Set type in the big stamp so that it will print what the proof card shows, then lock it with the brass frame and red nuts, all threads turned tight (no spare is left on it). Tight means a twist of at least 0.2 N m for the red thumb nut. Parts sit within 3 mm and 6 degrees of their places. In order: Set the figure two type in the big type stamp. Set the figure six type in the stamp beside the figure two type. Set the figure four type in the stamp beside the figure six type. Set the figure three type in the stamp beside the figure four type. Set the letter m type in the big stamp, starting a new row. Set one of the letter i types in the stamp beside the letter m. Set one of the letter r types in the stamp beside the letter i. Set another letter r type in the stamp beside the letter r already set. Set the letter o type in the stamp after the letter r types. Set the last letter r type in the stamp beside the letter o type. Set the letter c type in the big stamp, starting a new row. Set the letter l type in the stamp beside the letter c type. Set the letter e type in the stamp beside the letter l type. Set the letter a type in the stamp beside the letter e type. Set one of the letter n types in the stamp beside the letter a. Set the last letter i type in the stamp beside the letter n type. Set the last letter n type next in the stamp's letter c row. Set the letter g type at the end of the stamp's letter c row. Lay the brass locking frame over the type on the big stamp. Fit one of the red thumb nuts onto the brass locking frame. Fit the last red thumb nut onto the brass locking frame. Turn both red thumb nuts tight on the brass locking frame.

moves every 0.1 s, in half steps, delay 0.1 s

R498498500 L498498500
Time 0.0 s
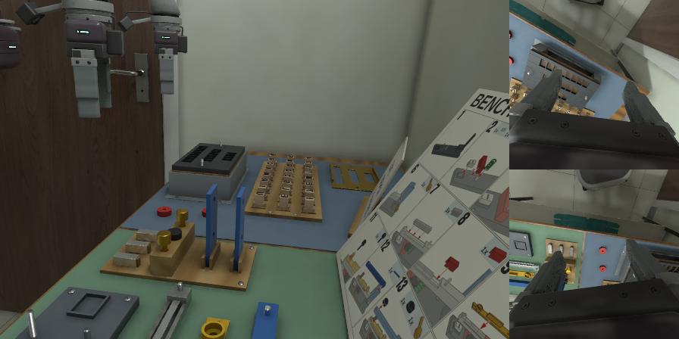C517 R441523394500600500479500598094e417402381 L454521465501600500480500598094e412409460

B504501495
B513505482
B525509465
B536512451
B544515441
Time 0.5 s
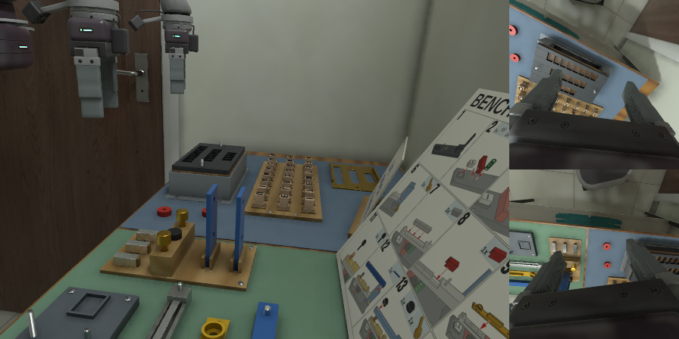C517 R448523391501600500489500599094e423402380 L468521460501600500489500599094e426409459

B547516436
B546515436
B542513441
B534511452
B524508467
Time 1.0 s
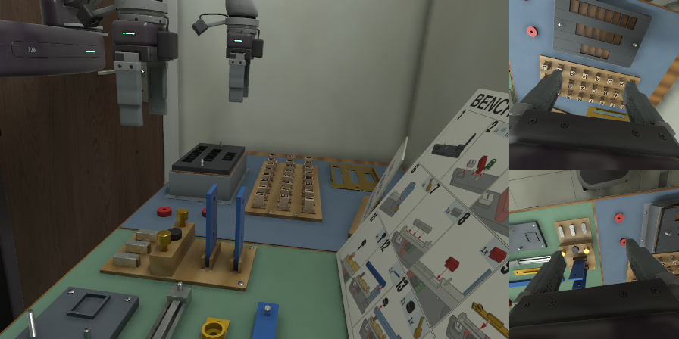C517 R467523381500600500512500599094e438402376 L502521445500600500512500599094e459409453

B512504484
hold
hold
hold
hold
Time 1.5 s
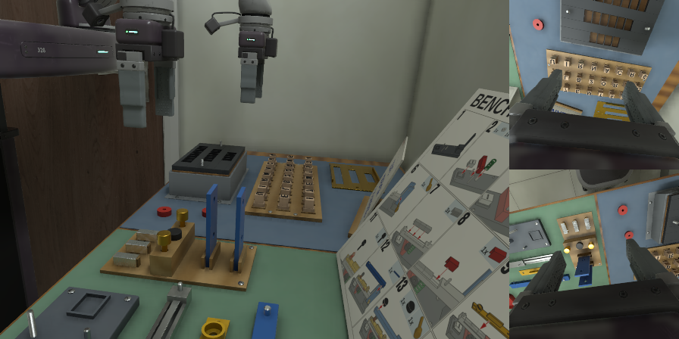C517 R467523379500600500515500599094e440402376 L504521442501600500515500599094e463409452

hold
hold
hold
hold
R490488489 L508496503500502500500
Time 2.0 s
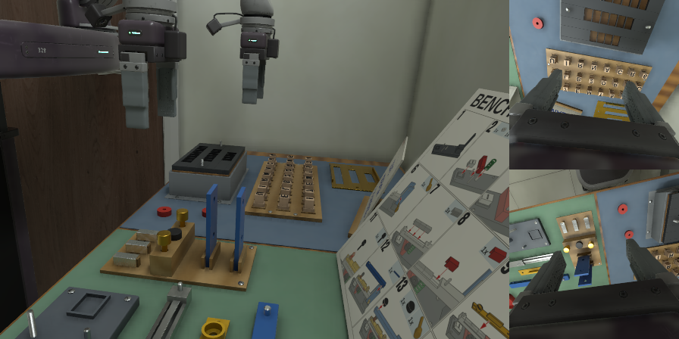C517 R468523379500600500515500599094e440402376 L505521442501600500515500599094e463409452

R485476478 L527494504500506500500
R475460461 L549492507500512500500
R464446446 L568488511500514500500
R459438439 L574486512500516500500
R457436437 L572486512500516498500
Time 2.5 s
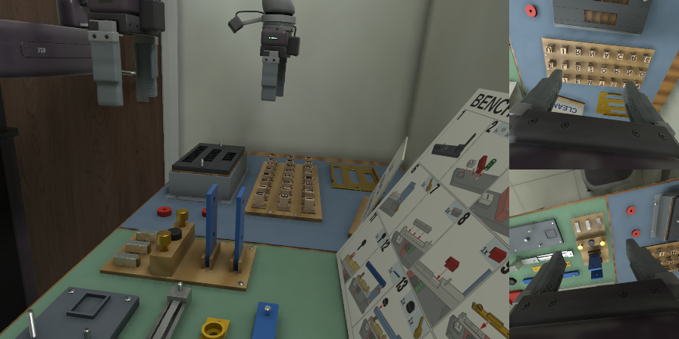C517 R461512368501600501515499599094e426394369 L520519444500600500526500597094e470414453

R457434435 L556488511500512498500
R459438439 L535492505500508498500
R470456456 L514496502
R480472470 L504498501
R488484485498498502500 L500498502500500500500
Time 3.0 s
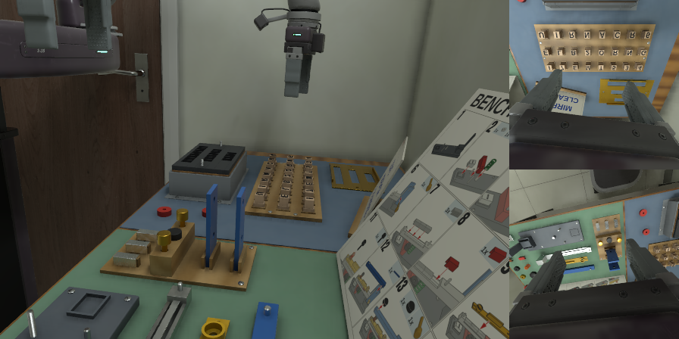C517 R452498354501600501515499599094e408388367 L529517446500600500532500595094e474418454

hold
hold
hold
hold
hold
L496498501
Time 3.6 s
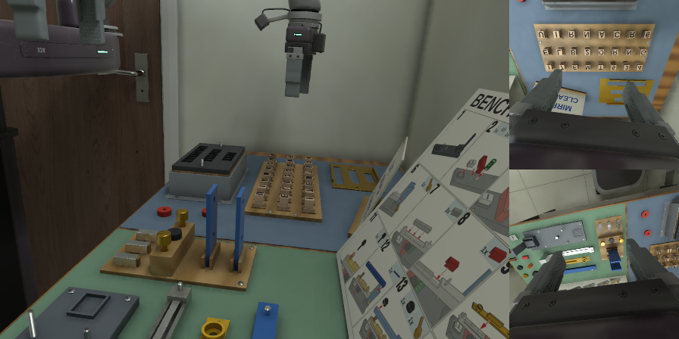C517 R452497354500600500514500599094e408388367 L529517446500600500532500595094e474418454

R496498501
hold
L498496500
hold
hold
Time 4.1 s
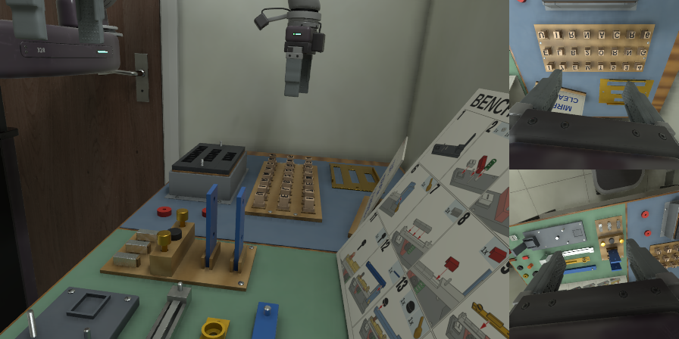C517 R451497354500600500514500599094e408388367 L528517446500600500532500595094e474418454

R498502500 L498502500
R498512500e500514500 L498514500e500514500
R498528500e498530500 L498528500e500530500
R498540500e502540500 L498540500e500542500
R498548500e510542497 L498548500e504546499
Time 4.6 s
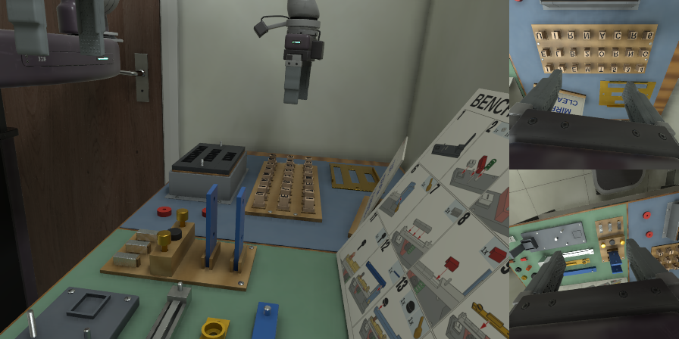C517 R451503354500600500514500599094e408393367 L528523446500600500532500595094e474424454

R498546500e506540499 L498546500e502542500
R498538500e500540500 L498538500e500538500
R498538500e500540500 L496538501e500540500
R498536500e500540500 L496536501e498540500
R498538500e500540500 L498538500e500542500
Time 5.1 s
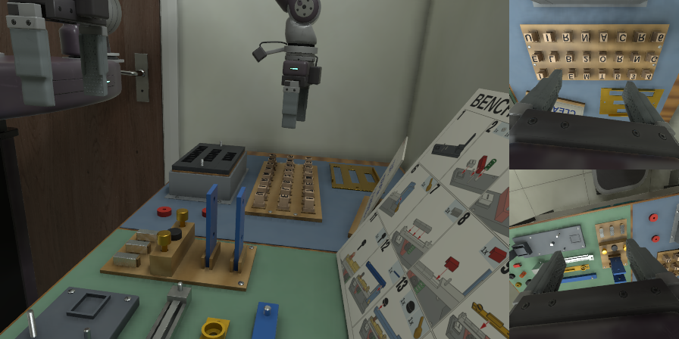C517 R451515354500600500514500599094e409405367 L528535446500600500532500595094e474435454

R498538500e500540500 L500538500e500540500
R498538500e500540500 L500538500e500540500
R498528500e492536503 L498528500e496534501
R498514500e488526504 L498514500e494522501
hold
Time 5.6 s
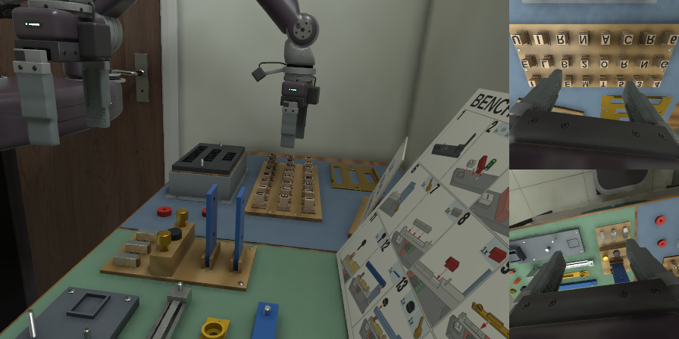C517 R451524354500600500514500599094e407415367 L528544446500600500532500595094e474445454

hold
L498498500
hold
L498500500500500500494
L498502500500508500500
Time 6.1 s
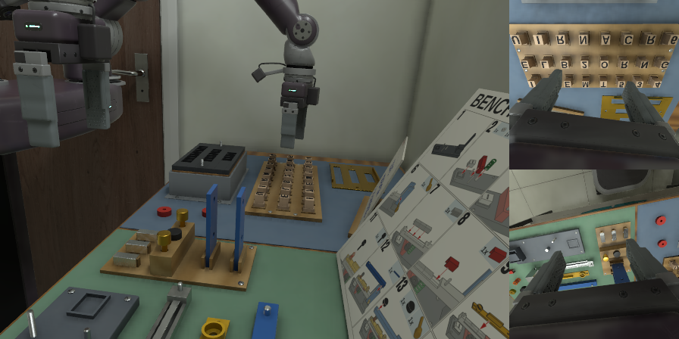C517 R451524354500600500514500599094e408415367 L528544446500600500532500595088e474445454

L498506500500522500485
L495514497500540498500
L495520495500560498486
L495524495500572500500
L497526494500574500485
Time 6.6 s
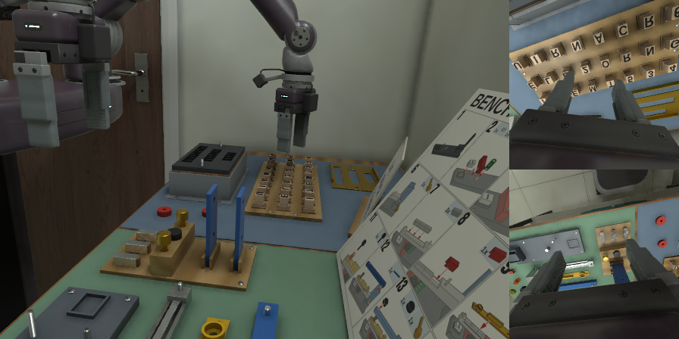C517 R451524354500600500514500599094e407415367 L528549445500600500570500572059e475447453

L497524492500574498500
L495524493500574498486
L493526495500576500500
L495524495500574500494
L497520494500562498500
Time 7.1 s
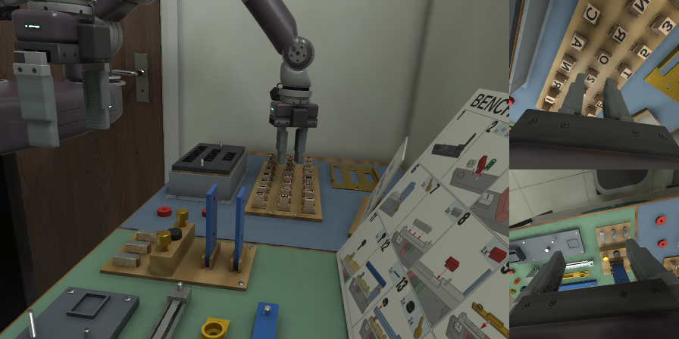C517 R451524354500600500514500599094e407415367 L527556443500600500600500508024e477451452

L497514496500544498500
L496508499500524500500
L498502500500508500500
L498498500
hold
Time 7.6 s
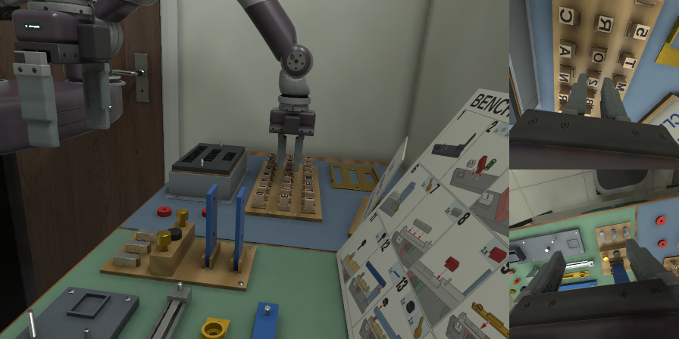C517 R451524354500600500514500599094e407415367 L527558442501600500599499486024e478453451

hold
L498506500
L498518500498500500500
L498524500
L498524500
L498520500
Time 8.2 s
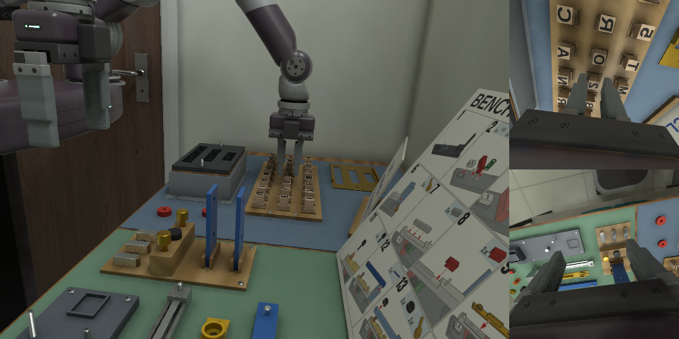C517 R451524354500600500514500599094e408415367 L527563442500600500599500486024e479456451

L498512500
L498504500
hold
L498498500500500500476
hold
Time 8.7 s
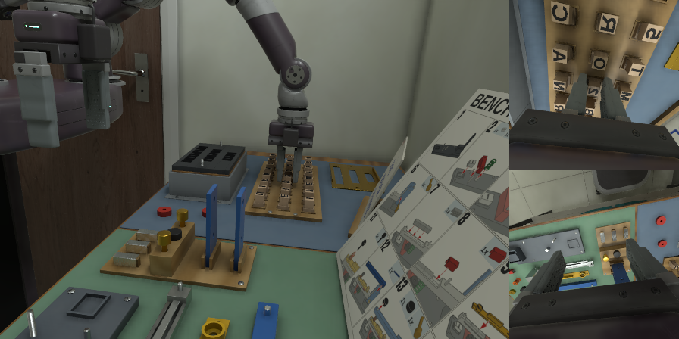C517 R451524354500600500514500599094e407415367 L527565442501600500599499486019e480457451

hold
hold
L498494500
L498478500
L494458501
L482436500
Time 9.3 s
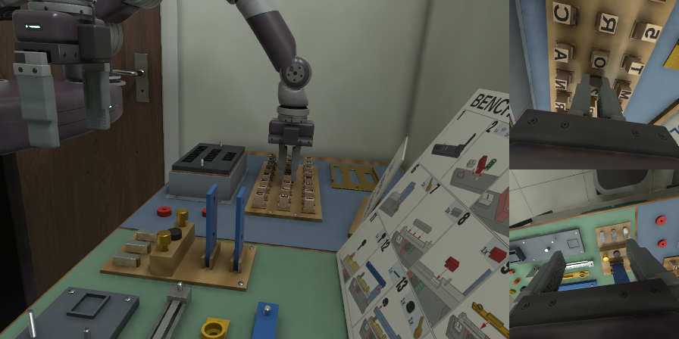C517 R451524354500600500514500599094e408415367 L527562442501600500599499486016e478454451

L462424501498500502500
L432432503497500505500
L408450506497500506500
L396464506495500507500
L398476504495500507500
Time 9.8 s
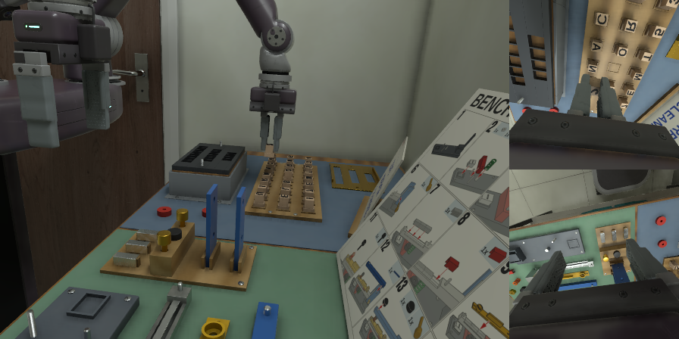C517 R451524354500600500514500599094e408415367 L510546443499600497599501486016e463436454

L409494502495500507500
L430510502497500506500
L460524499
L486528498498500502500
L496518499
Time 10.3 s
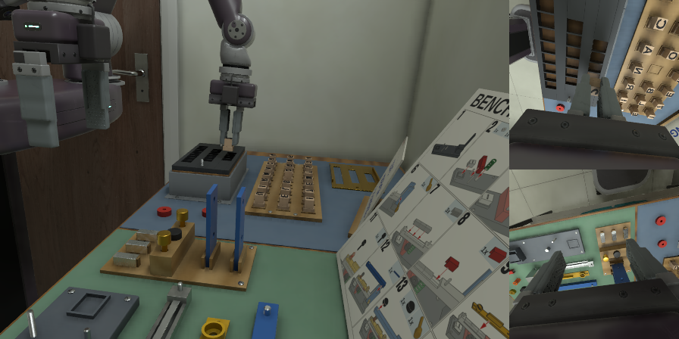C517 R451524354500600500514500599094e408415367 L492548443495600494599504486016e459433454

hold
hold
L498498500
L497504496
L497508494
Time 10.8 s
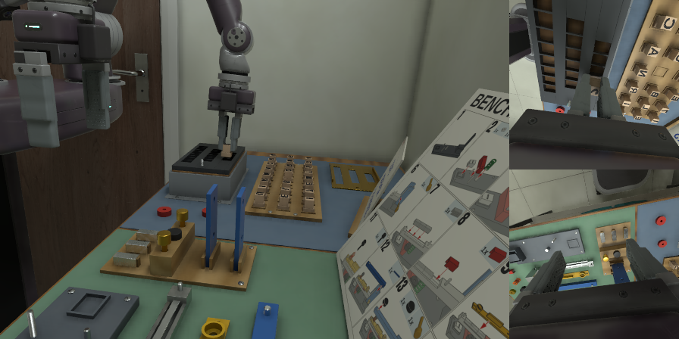C517 R451524354500600500514500599094e408415367 L492549443495600493599504486016e459434454

L499508496
L500506500
L501504504
L503504506502500498500
L501508504505500495500
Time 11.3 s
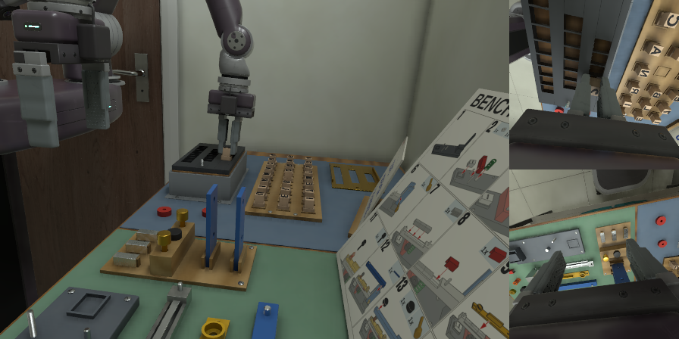C517 R451524353500600500514500599094e408415367 L492551442495600493599504486016e460435454

L498510500509500493500
L496508499509500493500
L496506499507502493500
hold
R498500502 L498502500
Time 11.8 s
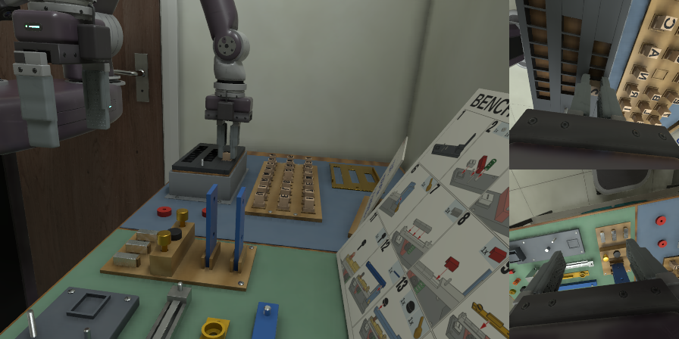C517 R451524353500600500514500599094e408415367 L492553442501600500599499485016e460435451

L498502500
hold
L498502500500498500510
L498502500500500500508
L498498500
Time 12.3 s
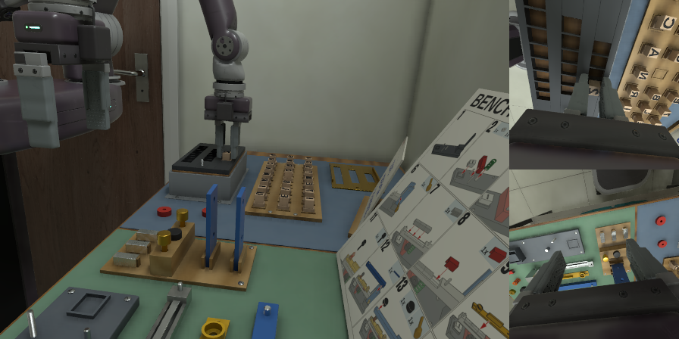C517 R451524354500600500514500599094e408415367 L492554442501600500599499486026e460436451

L498484500
R498498500 L501470504
L516466526
L533472550
L546486568
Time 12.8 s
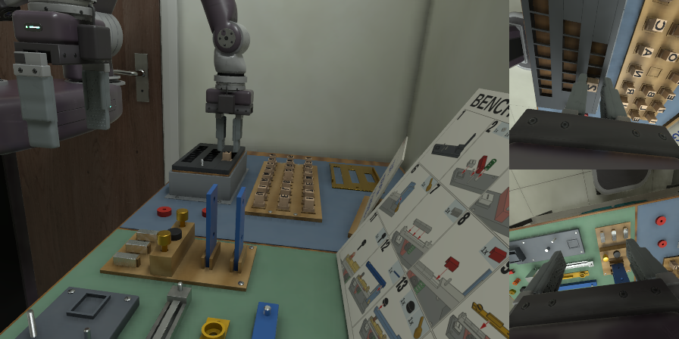C517 R451524353500600500514500599094e408415367 L495548446501600500599499485024e458432455

L549498576
L551508580
L551518580
L549526576
L547532576500498498500
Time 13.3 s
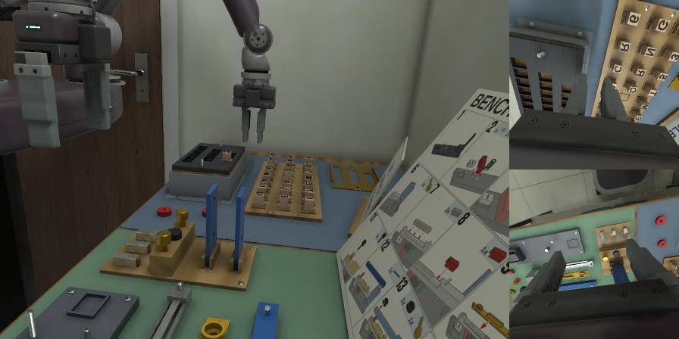C517 R451524354500600500514500599094e408415367 L509550467500600500599500486024e467439467

L546532574
L544530569
L531524552
L521516534
L510506515
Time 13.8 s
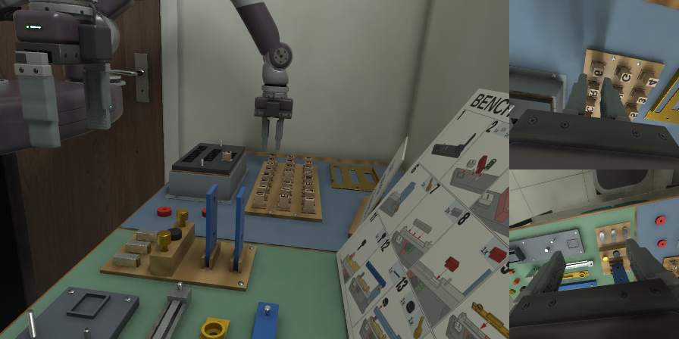C517 R452524354500600500514500599094e408415367 L520558484500600499599500486024e475449476

hold
L498498500
hold
L498500500
L498512500
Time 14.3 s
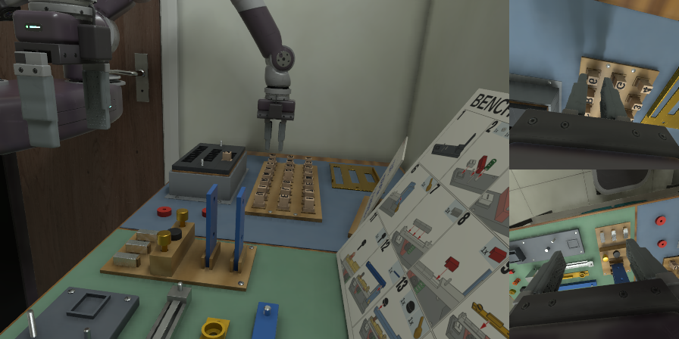C517 R451524354500600500514500599094e408415367 L521558485501600499599499486024e475449476

L496524501502500500500
L496526501
L498524500
L498514500
L498508498
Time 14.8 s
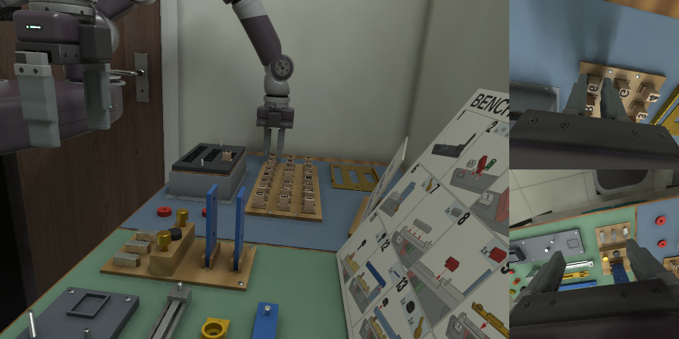C517 R451524354500600500514500599094e408415367 L521564485501600500599499486024e477454477

hold
hold
L498498500500500500476
hold
hold
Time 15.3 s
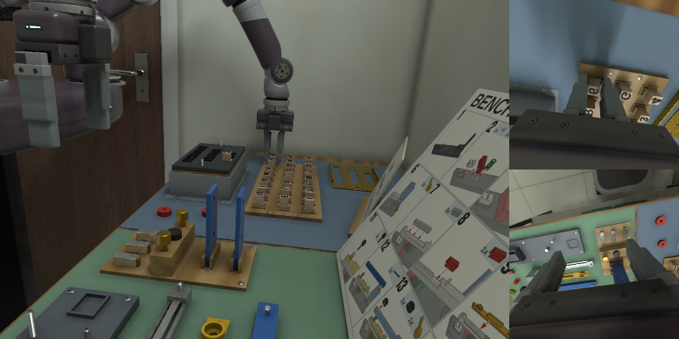C517 R451524354500600500514500599094e408415367 L521565485501600500599499486016e477454477

hold
L498496500
L498480500
L495458497
L488434485
L478420471498500502500
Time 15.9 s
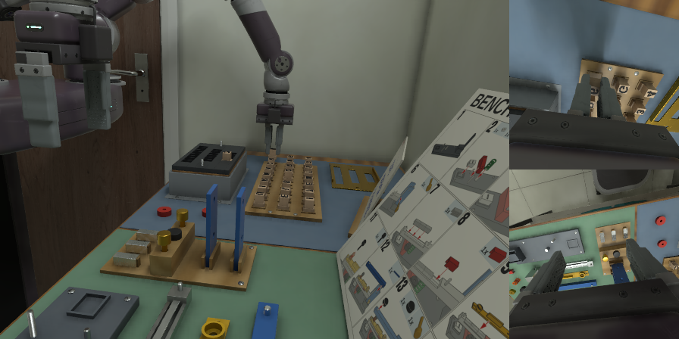C517 R452524354500600500514500599094e408415367 L520557484501600500599499486016e474448475

L460428447
L446444427497500505500
L438464418495502507500
L436478412495502507500
L435490410495500505500
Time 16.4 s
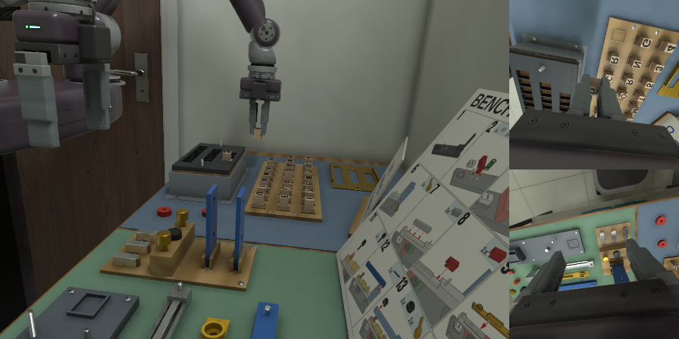C517 R451524354500600500514500599094e408415367 L505544465498600498599502486016e462434465

L436498414493500505500
L444506427
L456514441495500505500
L475524465
L490530487
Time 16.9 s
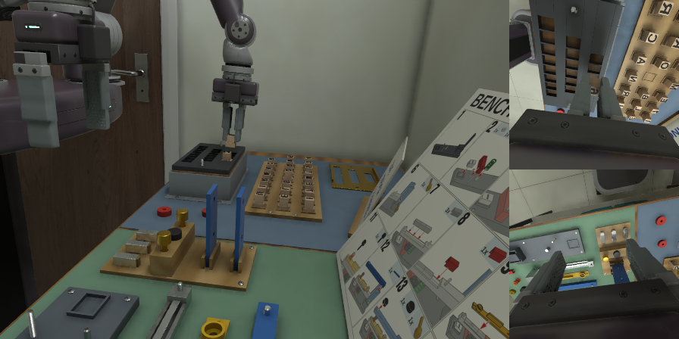C517 R451524354500600500514500599094e408415367 L493547447495600494599504486016e458432457

L496520499
hold
hold
hold
L500502498
